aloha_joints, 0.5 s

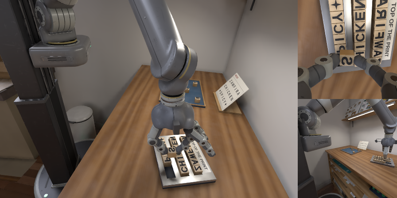R joints 48 47 -8 93 7 43 -70, 440 -486 91, 12 -2 -99, 98 -16 12, 22, tips 0 -25 176, 30 111 168, 0 21 178, -30 111 167. Torso joints 868. Base. Camera 282 -809 484, 19 83 -53, 98 -20 5
[0.838, 0.822, -0.146, 1.621, 0.127, 0.751, -1.220, 0.15, 0.000, -0.025, 0.176, 0.030, 0.111, 0.168, 0.000, 0.021, 0.178, -0.030, 0.111, 0.167, 0.868, 0.000, 0.000, 0.000]

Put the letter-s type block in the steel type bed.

[0.910, 0.875, -0.105, 1.563, 0.097, 0.761, -1.354, 0.05, 0.000, -0.023, 0.175, 0.030, 0.111, 0.167, 0.000, 0.016, 0.176, -0.030, 0.111, 0.167, 0.868, 0.000, 0.000, 0.000]
